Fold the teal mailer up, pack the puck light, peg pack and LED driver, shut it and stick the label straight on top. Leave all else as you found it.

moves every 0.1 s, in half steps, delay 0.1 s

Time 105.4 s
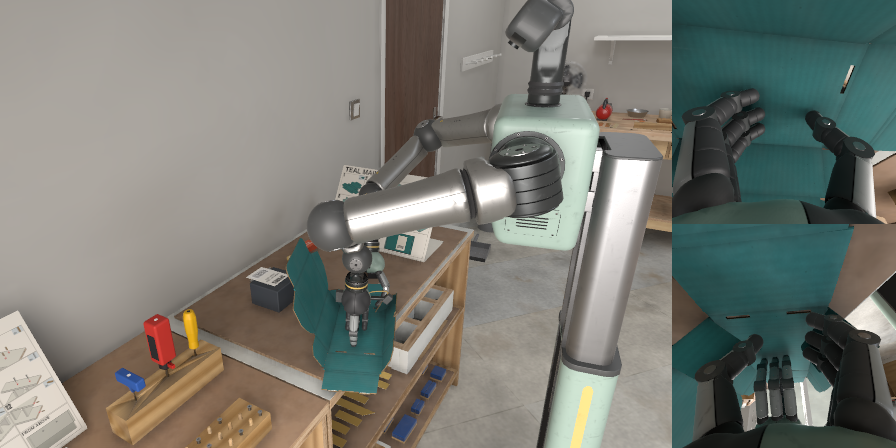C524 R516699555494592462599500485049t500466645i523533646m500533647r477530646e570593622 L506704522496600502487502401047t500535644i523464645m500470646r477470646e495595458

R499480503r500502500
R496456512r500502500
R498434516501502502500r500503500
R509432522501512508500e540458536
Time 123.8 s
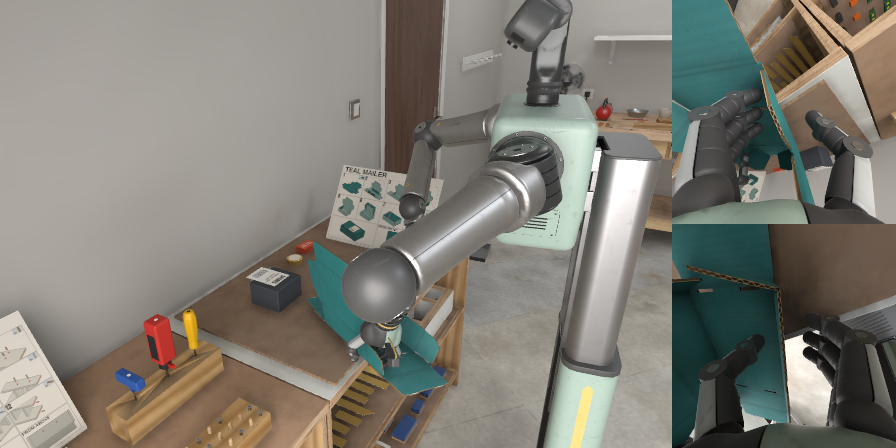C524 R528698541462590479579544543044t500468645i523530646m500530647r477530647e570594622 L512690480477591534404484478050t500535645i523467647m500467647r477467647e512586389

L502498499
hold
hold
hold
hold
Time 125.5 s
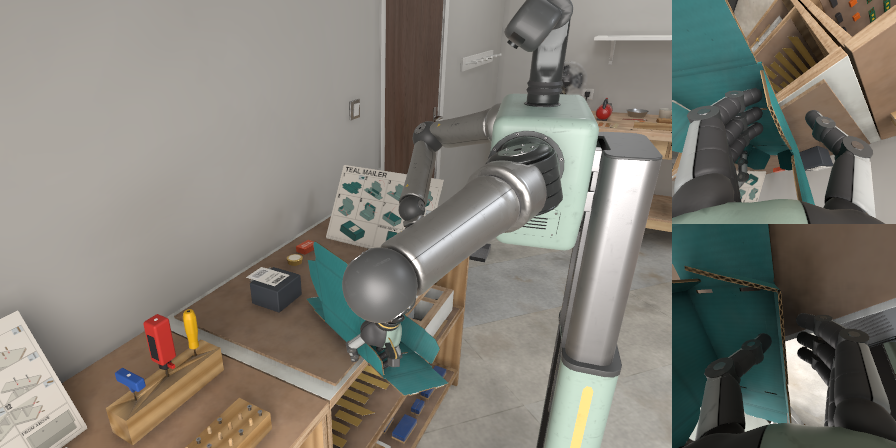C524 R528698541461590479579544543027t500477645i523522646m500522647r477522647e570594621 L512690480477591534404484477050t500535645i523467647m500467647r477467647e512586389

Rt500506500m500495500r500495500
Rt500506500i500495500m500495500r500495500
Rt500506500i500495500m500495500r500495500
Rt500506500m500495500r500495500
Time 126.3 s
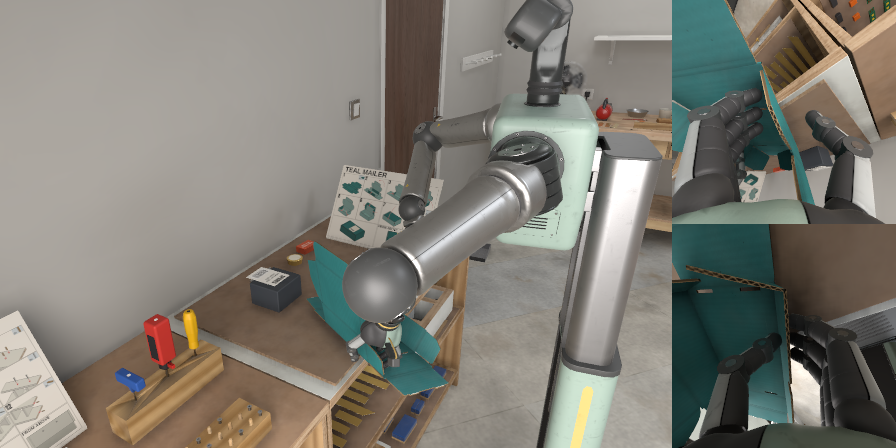C524 R528698541461590479579544543004t500489645i523512647m500511647r477511647e570594621 L512690480477591534404484477050t500535645i523467647m500467647r477467647e512586389

R503500501t500501500i500495500m500495500r500495500
Rt500506498i500497499m500497499r500497499
Rt500518491i500492496m500492496r500492496
Rt500529482i500487493m500486493r500487493
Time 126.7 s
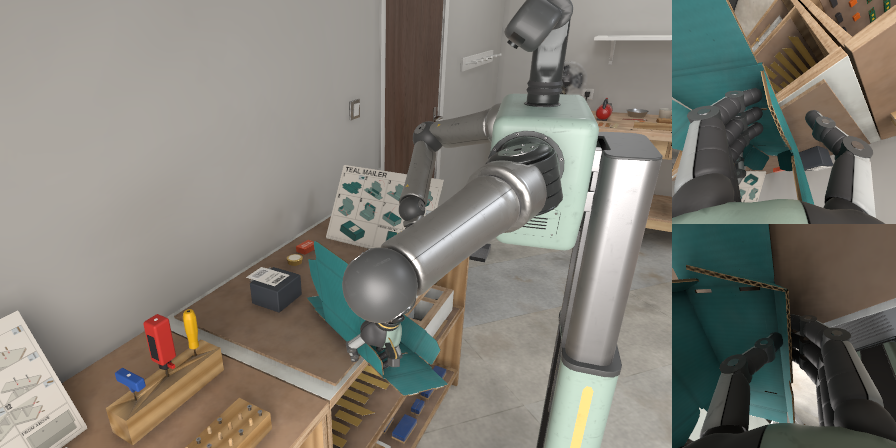C524 R528698541461590479579544543000t500490646i523508647m500508647r477508647e570594621 L512690480477591534404484477050t500535645i523467647m500467647r477467647e512586389

Rt500531479i500485492m500484492r500485492
Ri500484492m500483492r500484492
hold
Rt500529481
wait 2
R498498507 L502502499
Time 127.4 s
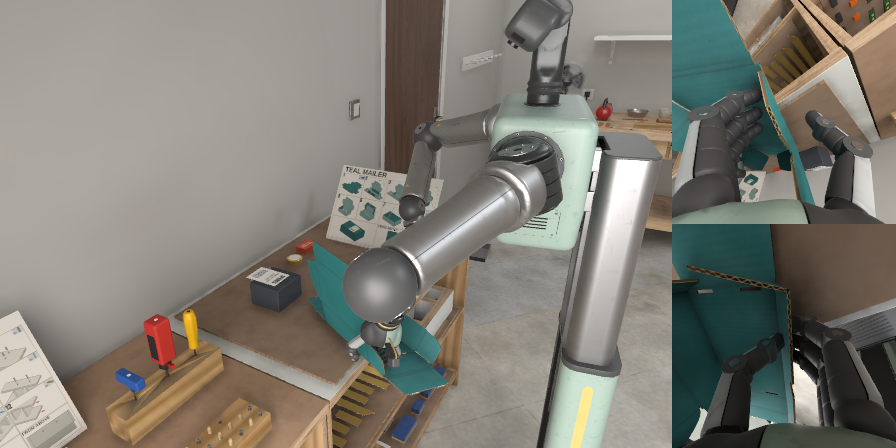C524 R528698541461590479579544543000t500493644i523508646m500508647r477507646e570594621 L512690480477591534404484477050t500535645i523467647m500467647r477467647e512586389

R493498516 L501506497
R490498519 L502508495
R492498518 L502506495
R494498517 L501506497
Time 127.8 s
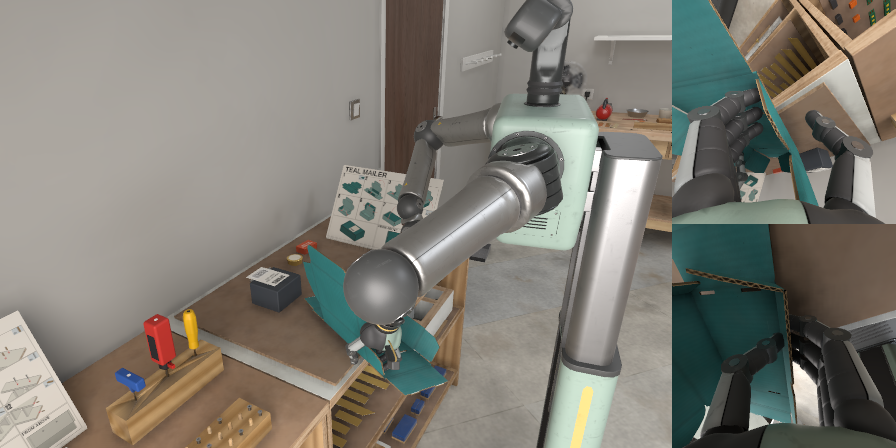C524 R526698544462590479579544543000t500493644i523508646m500508647r477508646e571593622 L512691479477591534404484478050t500535645i523467647m500467647r477467647e513587388

R492498518500500500500 L501508497
R491496521 L499508496
R490496523 L498508494
R490496525 L498508494
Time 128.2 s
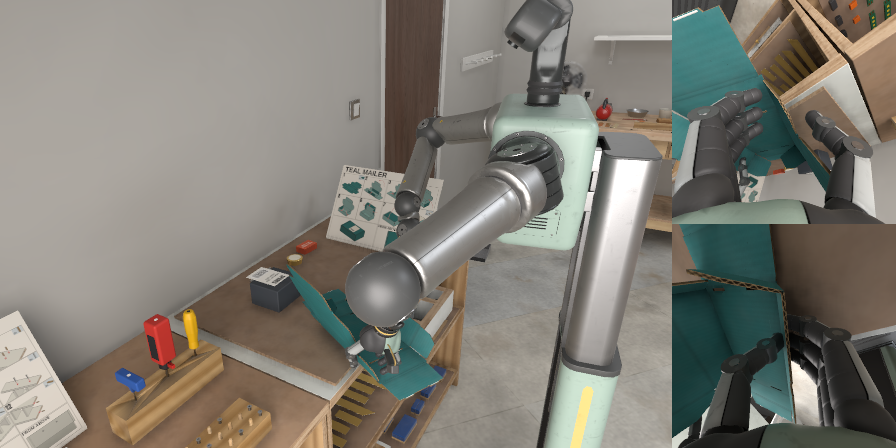C524 R524698548462590479579544544000t500493644i523507646m500508647r477508646e573592624 L512693478477591534404484478050t500535645i523467647m500467647r477467647e513588388

R492496524 L499508496
R490496525 L499504498
R492496523
R495498515
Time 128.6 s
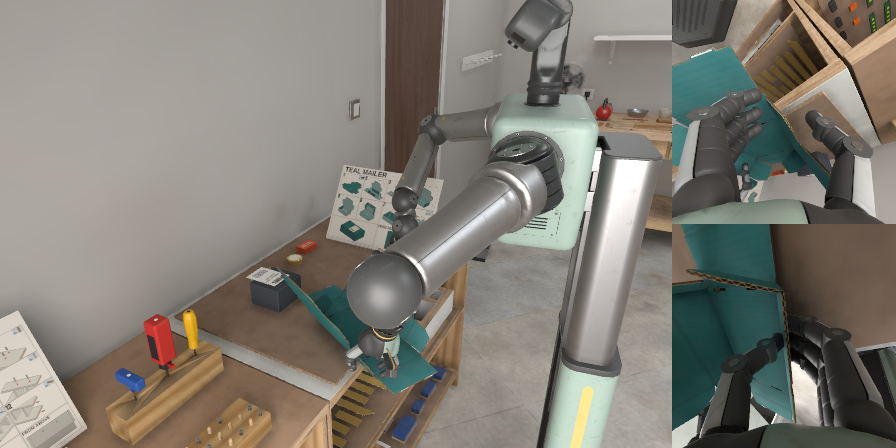C524 R522697553462590479579544544000t500493644i523507646m500508647r477508646e575590626 L511695478477591534404484478050t500535645i523467647m500467647r477467647e514588388

hold
R502498499
hold
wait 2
R504498499498502501500i500486493m500483491r500482491 L501500497502502499500
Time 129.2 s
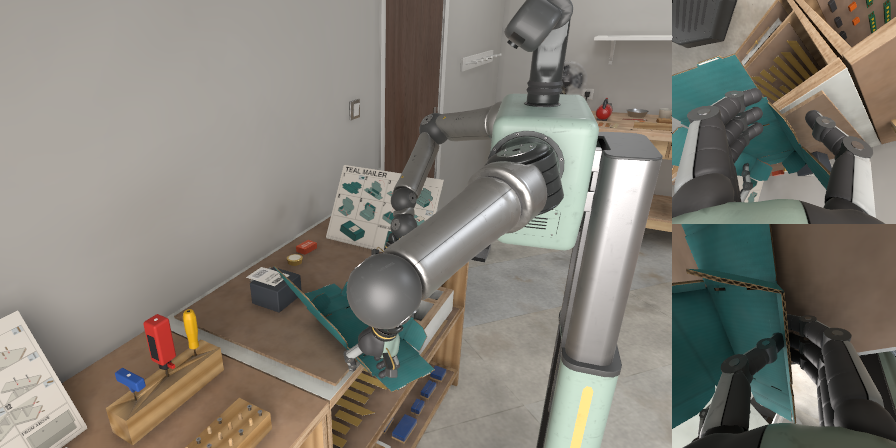C524 R521697555462590479579544544000t500493644i523507646m500508647r477508646e576589627 L511695478477591534404484478050t500535645i523467647m500467647r477467647e514588388

R507498497498506501500e494498496 L500502494503502497500
R511500496500510500500e492500495 L498506490505504496500
R513498495500510500500e496504495 L496506489507506495500
R515498494500514500500e501510497 L492508486510508492500
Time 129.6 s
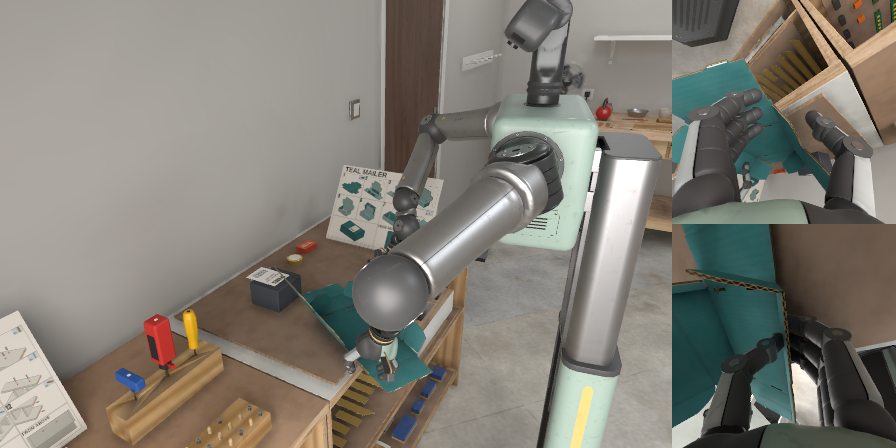C524 R522697554461590481581544539000t500493644i523507646m500507646r477508646e575589626 L510696476480591537403487479050t500535645i523467647m500467647r477467647e515588386

R517498494500518500500 L489508487514508491500
R520500490500522500500 L480508488513510489500
R520500490500522500500 L474504493512512487500
R519498488500522500500 L463502499512510487500
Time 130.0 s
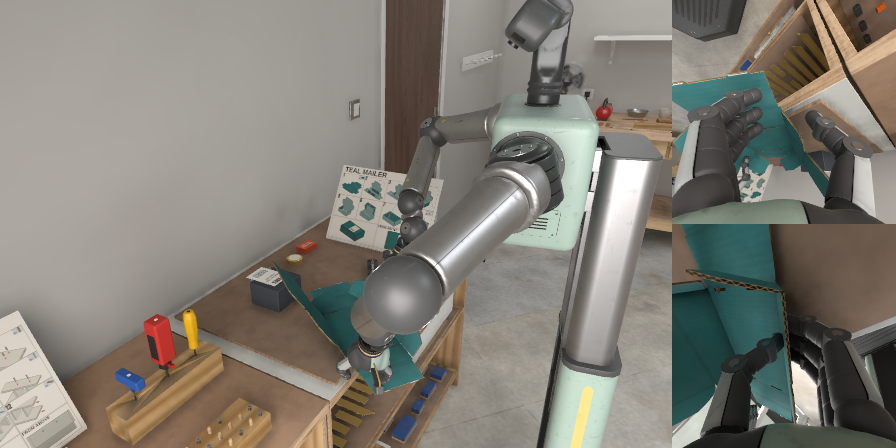C524 R526697552458590487586544528000t500493644i523507645m500507646r477508646e575591626 L507698474490588546401496486050t500535645i523467647m500467647r477467647e519586382

R518498487500522500500 L461502504512510487500
R518498485500524500500 L458500508510514488500
R518500487500524500500 L457498510509516490500
R518498485498524501500 L456498515507516491500
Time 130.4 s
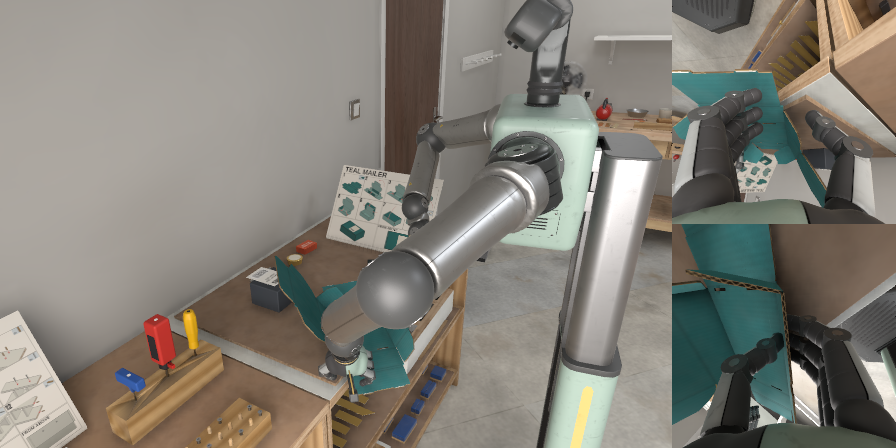C524 R529697549457590494589544512000t500493644i523507645m500507646r477508646e573596623 L498698475503584554400506495050t500535645i523467647m500467647r477467647e517585384

R518500485500522500500 L460498513503516492500
R516498485500522500500 L462496517502518495500e463498544
R514500486500520500500 L462498519501518497500e464498546
R514500486500520500500i500487495 L464500518500518500500e465498548
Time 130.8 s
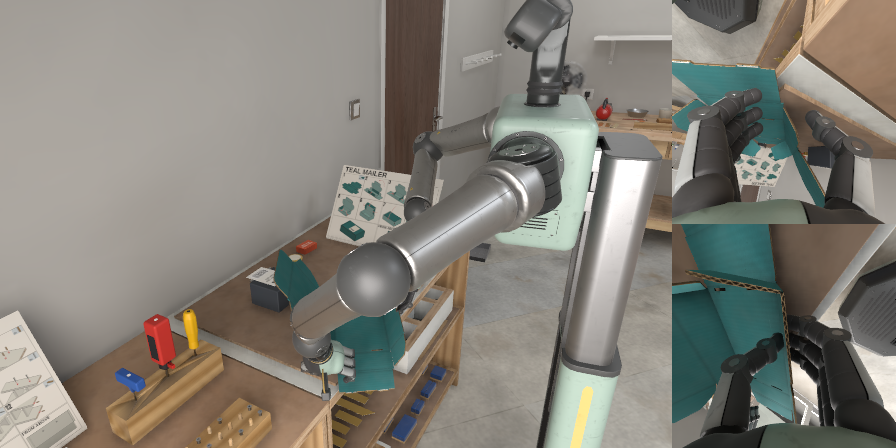C524 R533697546456590502590544496000t500493644i523507645m500507646r477508646e569603617 L487698479515582555401512510050t500535645i523467647m500467647r477467647e508585393

R513498489500518500500e480526469 L470498516500518500500e472500543
R508498493500510500500 L485496510
R503498497500504500500
L503498501
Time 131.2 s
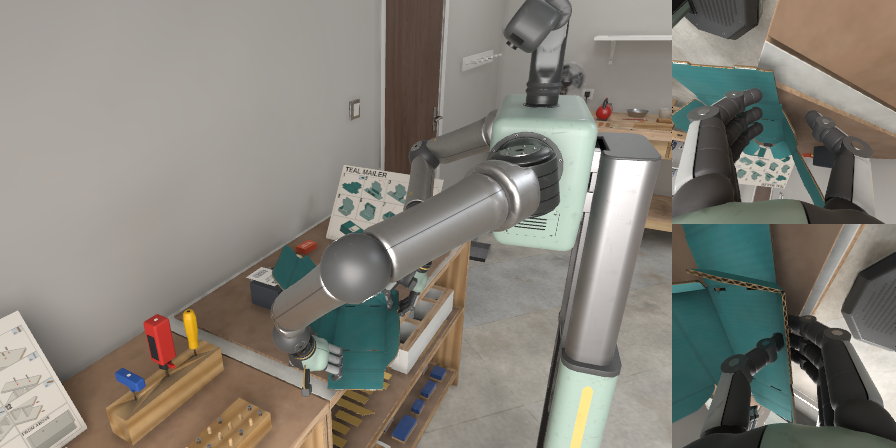C524 R534697544457590506589544489000t500493644i523507646m500508646r477508646e566607613 L483698481520582554402512518050t500535645i523467647m500467647r477467647e505585398

hold
hold
hold
L503500501
L503500501
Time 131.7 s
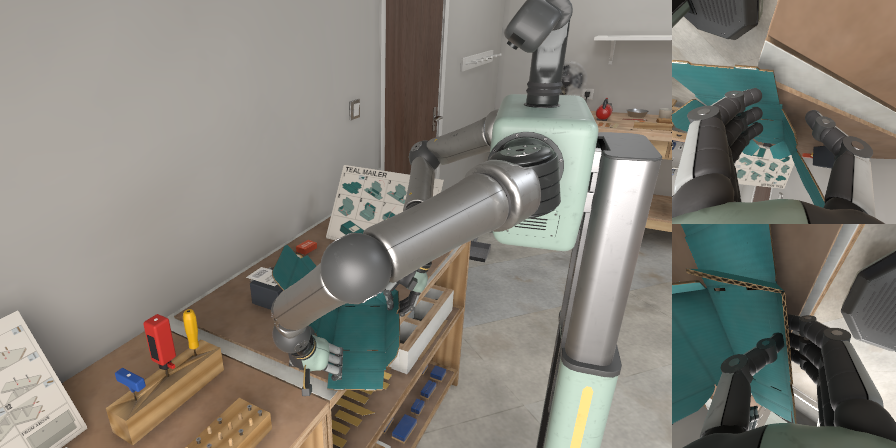C524 R534697544457590506589544488000t500493644i523507646m500508646r477508646e566607612 L483698481520582554402512518050t500535645i523467647m500467647r477467647e505585399

hold
hold
L505502524498502501500
L505506545
L506504554500502500500
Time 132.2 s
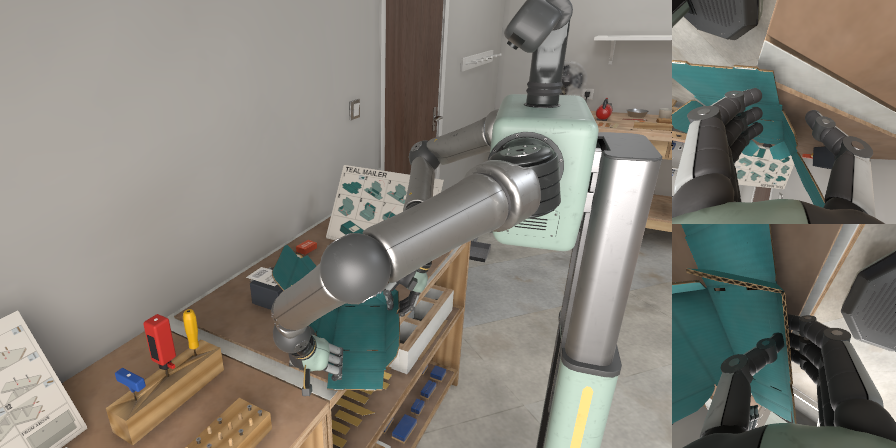C524 R534697544457590506589544488000t500493644i523507646m500508646r477508646e566607612 L483698483520582553402512519050t500535645i523467647m500467647r477467647e504586400

L512500549
L524498536
L536496522
L544492513
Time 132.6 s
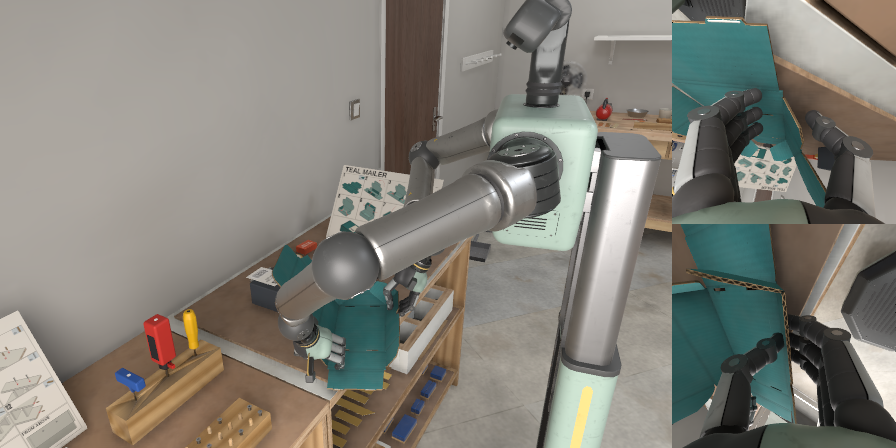C524 R534697544457590506589544488000t500493644i523507646m500508646r477508646e566607612 L486699493521582553403512519050t500535645i523467647m500467647r477467647e501588406

L547486510499500503500
L545486517493500503500
L540488527487500501500e485490527
Rt500528482i500486494 L531490542481502501500e472488556
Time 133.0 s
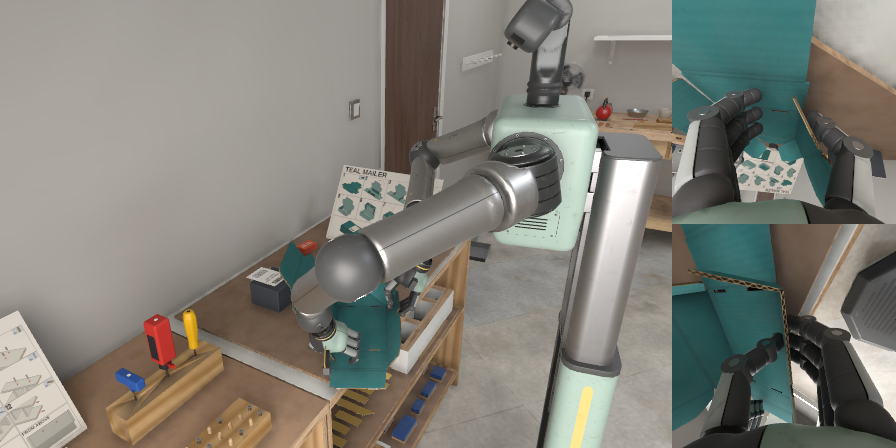C524 R534697544457590506589544489000t500493644i523507646m500508646r477508646e566607612 L495697496519584551402511519051t500535645i523467647m500467647r477467647e502588404

L522492552475502503500e465490578
L515494556480500503500e470494578
L511498556488500502500
L507498553494502500500t500498500
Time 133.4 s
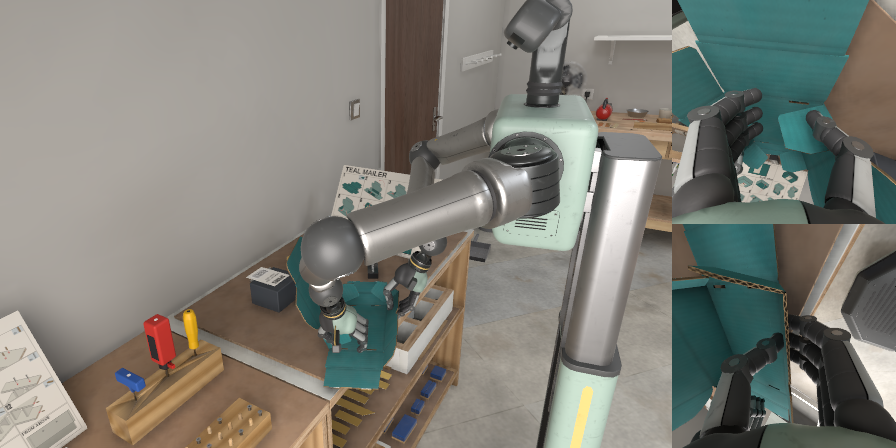C524 R534698545457590506589544488000t500493644i523508646m500507646r477507646e566607612 L500696506518590539402513517051t500536645i523467647m500467647r477467647e496586418

L506500549496502500500
L502500533498500501500
L501498519
L502494506
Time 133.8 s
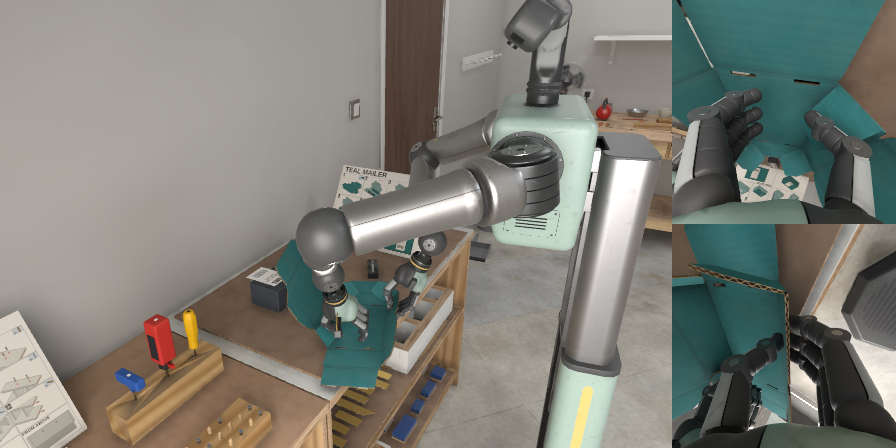C524 R534698545457590506589544488000t500493644i523508646m500507646r477507646e566607612 L501696516519592535402513517049t500534645i523467647m500467647r477467647e494587429

L503486497t500501500
R503498497498498501500 L506462489
L508438482
L509428479t500502500
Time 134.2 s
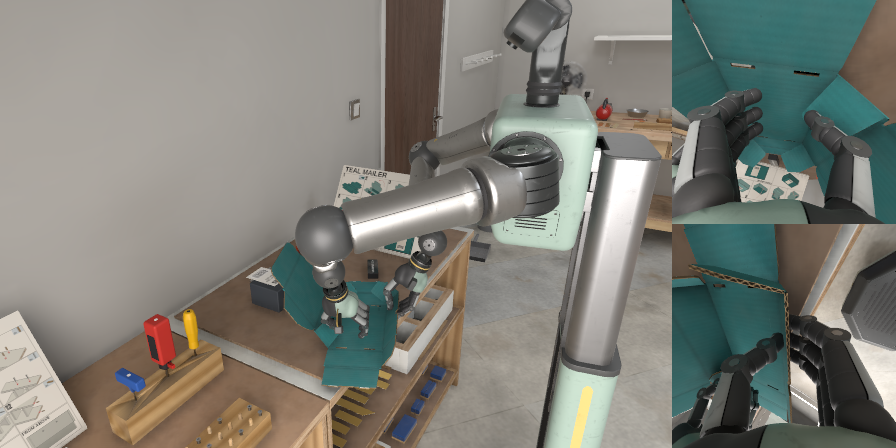C524 R534698544457590506589544488000t500493644i523508646m500507646r477507646e566607612 L501693516518592535402513517049t500533645i523467647m500467647r477467647e493585427

R502496499 L507432480
L506458489t500501500
hold
hold
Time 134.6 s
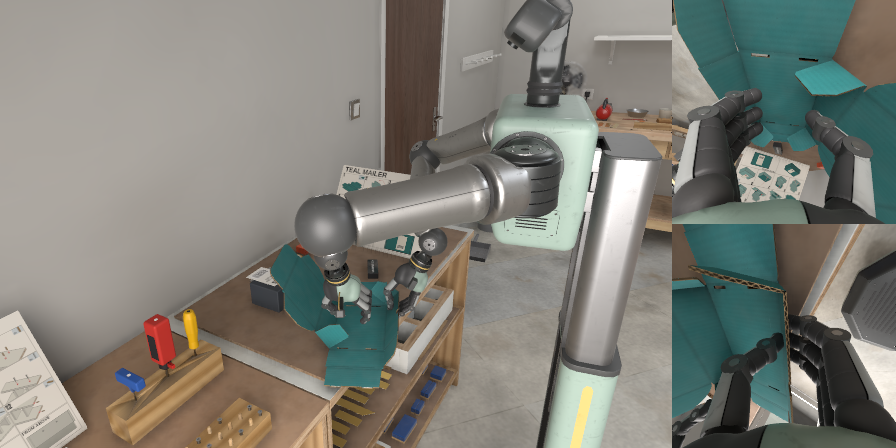C524 R534697544456590506589544488000t500493644i523508646m500507646r477507646e567607613 L503679512518592536402513517050t500535645i523467647m500467647r477467647e494578420

L502500499
hold
hold
L525500465504496511500e513496456
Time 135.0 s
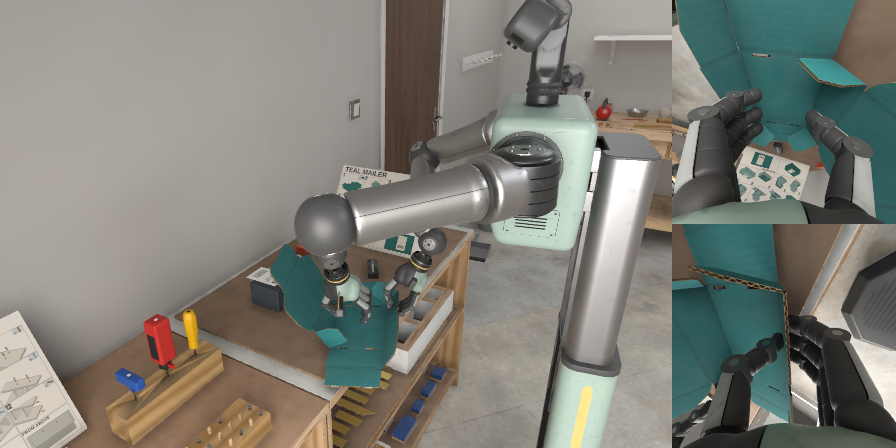C524 R534697544457590505589544488000t500493644i523508646m500507646r477507646e567607613 L502679512518592535402513517050t500535645i523467647m500467647r477467647e494578420

L546502431510494522500e533502408
L557504414513494523500e549510387
L558510416512494519500
L555522425508496510500
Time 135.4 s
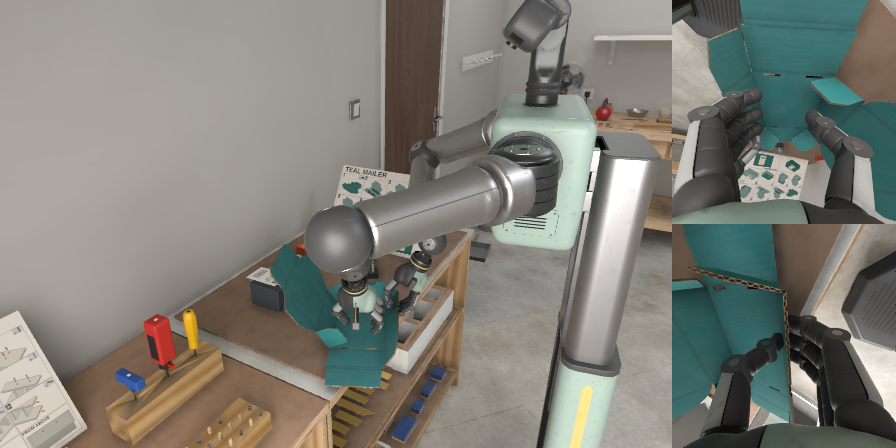C524 R534697544456590505589544488000t500493644i523508646m500507646r477507646e567607613 L510680500506591541401500514050t500535645i523467647m500467647r477467647e501578404

L550534434
L545542444
L537546458e536530465
L520550484
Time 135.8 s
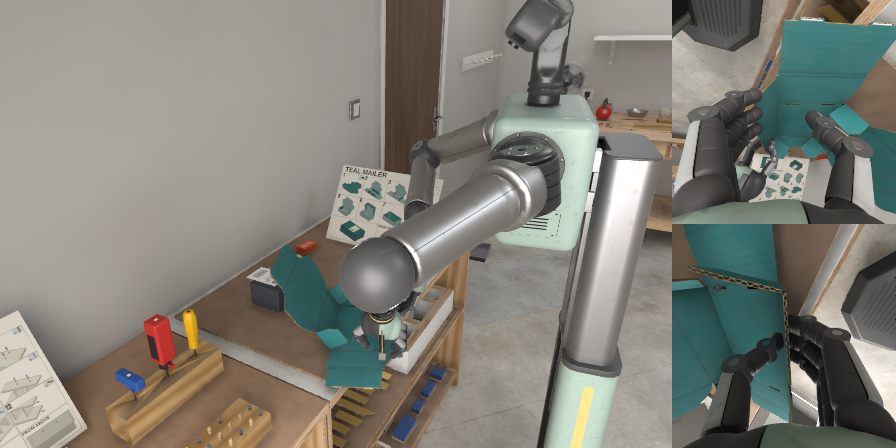C524 R534697544457590505589544488000t500493644i523508646m500507646r477507646e567606613 L520687485501590544401495512050t500535645i523467647m500467647r477467647e512583388

L504552509
L499540530
Ri500485493 L494520541501500502500
L481504535501496508500
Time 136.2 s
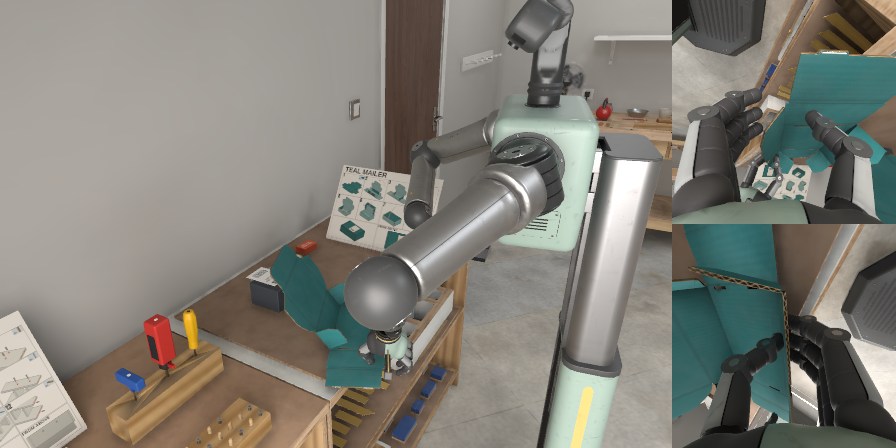C524 R534697544457590505589544488000t500493644i523508646m500507646r477507646e567607613 L522698485501590544401495512050t500535645i523467647m500467647r477467647e512590391

L469496525500492517500
L466488524500490523500
R504498499500500500500 L468482527499490524500
L476484537497490520500
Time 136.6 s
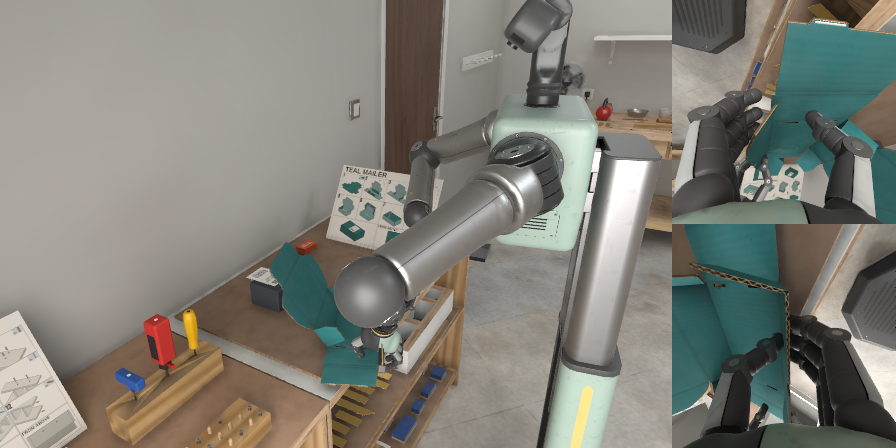C524 R534697544456590506589544488000t500493644i523509646m500507646r477506646e566607613 L515697492487589544402482507050t500535645i523467647m500467647r477465647e508593396

Ri500482491r500485492 L484488547496492517500r500503499
L496492551496496512500
Ri500478490r500488494 L503494552498496507500e472512562
L506494543r500505499
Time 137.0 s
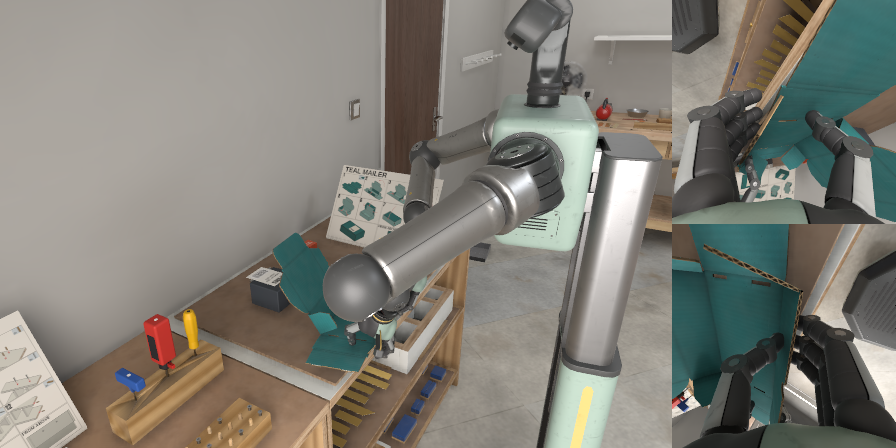C524 R533697545456590506589544487000t500493644i523512647m500507646r477503645e566607613 L512696501476588541404473503050t500535645i523467647m500467647r477464647e504596405

L503494531499498503500r500506500
L502496516498500501500r500507500
Ri500476489r500490495 L501492508r500508499
L495468508493502494500r500509499
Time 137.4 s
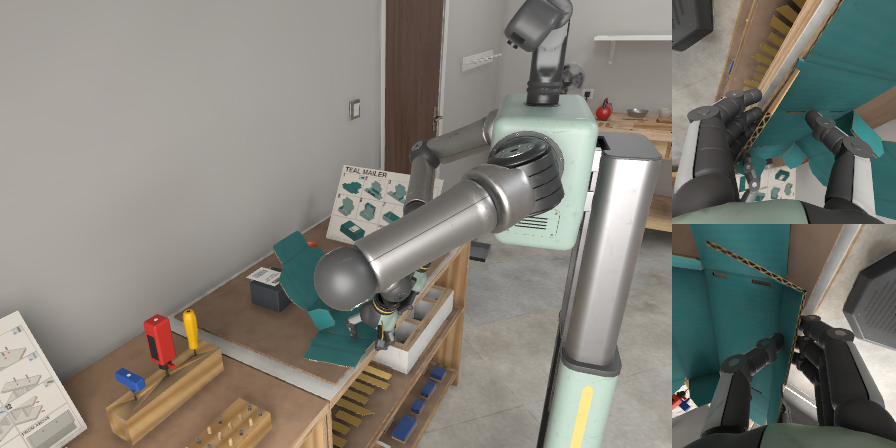C524 R533697545456590506589544487000t500493644i523512647m500507646r477503645e567607613 L513695507475588540404471503050t500535645i523467647m500467647r477463647e501598413

L489442511489502487500r500509499
Ri500475487r500492495 L487430511485498482500r500510499
Ri500473486r500494497 L488432513484488480500r500511498e469440559
Rt500530480i500477489m500484492r500492495 L490452519488456479500r500512498
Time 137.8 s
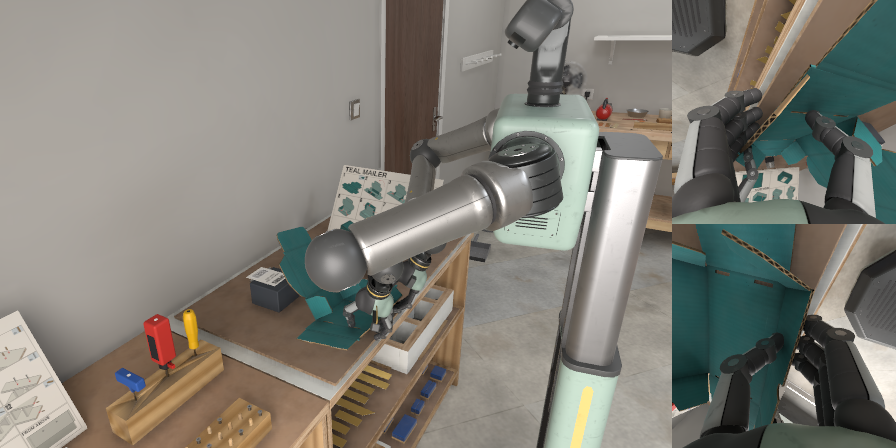C524 R533696545455589506588545486000t500492644i523515649m500507646r477500643e567606613 L512686508482593533403479507050t500535645i523467647m500467647r477463647e497591420

L494476524492426479500r500514497e481482578
L496486529497412480500r500514497e488490580
L497488536497408482500r500513497e491494578
L496490540497408482500t500499500e494490575
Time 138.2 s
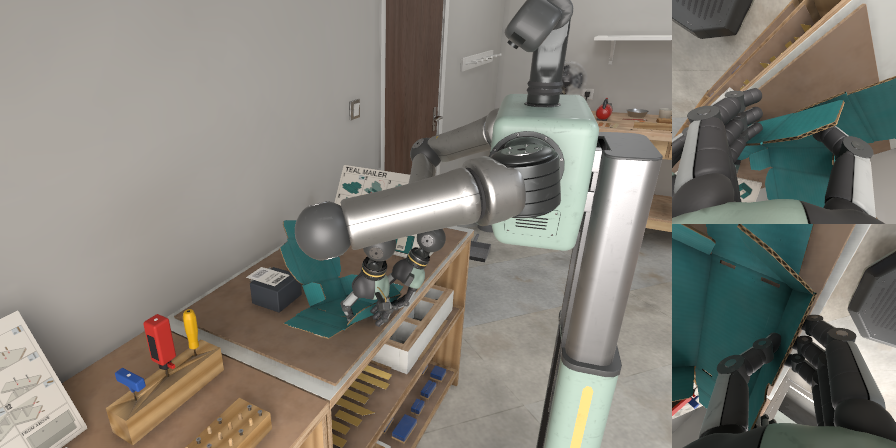C524 R531695546454589506587546485000t500488645i523515649m500504645r477494640e567605614 L511682510485597518406492466051t500535645i523467647m500467647r477468647e492586435

Rt500537479m500489494r500500501 L496490540497406482500r500505499e494468573
L493490539497406482500r500499500e497466565
L493492537498410484500t500497500r500492501e501476553
Rt500544475m500494497 L493510533497424486500r500488502e505498545
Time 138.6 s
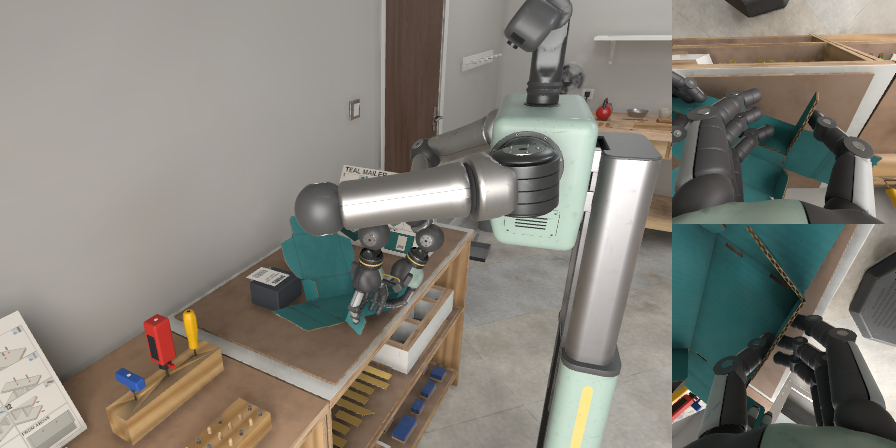C524 R531695546455589507587545483000t500480648i523515647m500498642r477493640e567606614 L512682516491599506446500416052t500536645i523467647m500467647r477482644e492582450

L493532533498446490500t500498500r500484503
L496554534500470496500t500500499r500480504
L498568533502488499500t500501500r500475505
L499570526t500501500r500470505
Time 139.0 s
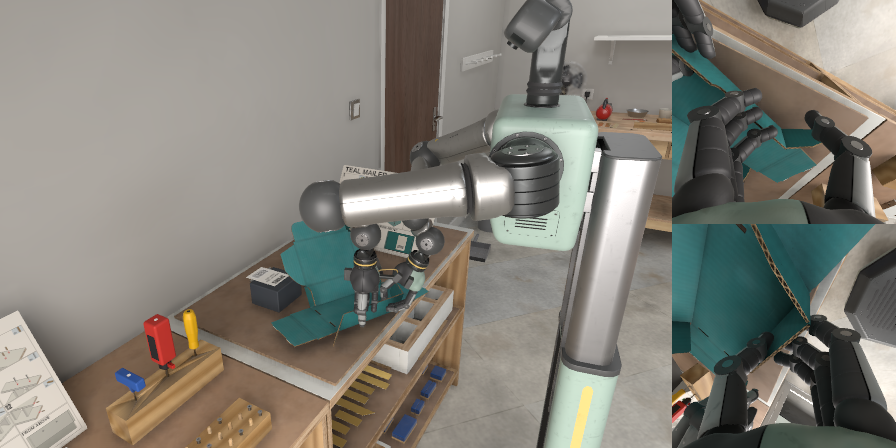C524 R533698546458590508588543483001t500480649i523519648m500499643r477493640e567608613 L512689522498600501484501401049t500534645i523467647m500467647r477486642e493586459

L499572509m500492502r500462508
R497500499500500500500 L497500499500500500500m500485504r500454511
L495498498m500481505r500447513
Rm500491495r500500499 L494508511m500489503r500452506
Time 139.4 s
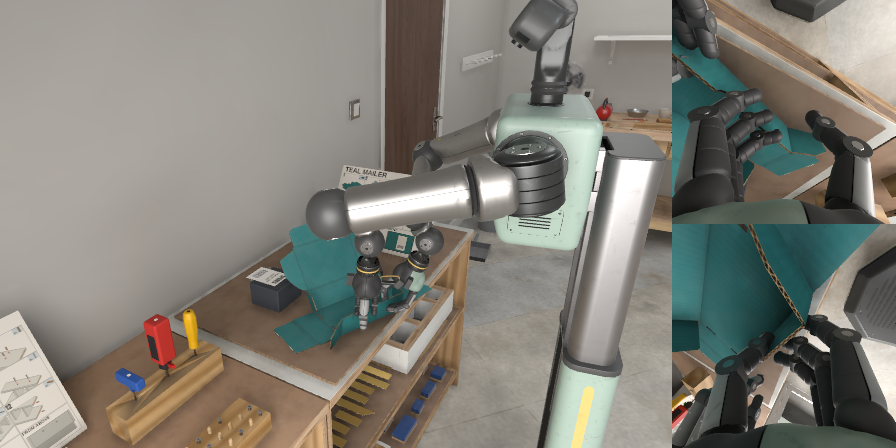C524 R533698547459591509588542478001t500481649i523519648m500500643r477493640e567608613 L513692524494600506484505401043t500535645i523467647m500474645r477485640e494589457

Lm500498500r500455502
R508500488 L502512506497500497500m500502500r500453502
Rt500537480i500475492m500492496 Lr500453501
Rt500517494i500489498m500497499 Lr500452500
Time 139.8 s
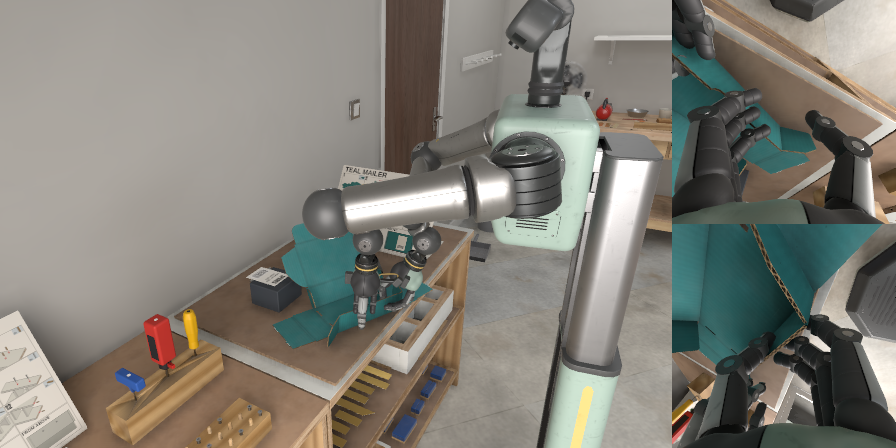C524 R532698548459591510587542476001t500481649i523520648m500500643r477493639e567608613 L512691524494600506485505401052t500535645i523467647m500465647r477477644e494589458

R506500489t500499500i500500501m500501500 Lr500452499
Ri500501500r500501500 Lr500453498
Rt500501499m500502500 Lr500454497
Ri500499499m500502500r500502500
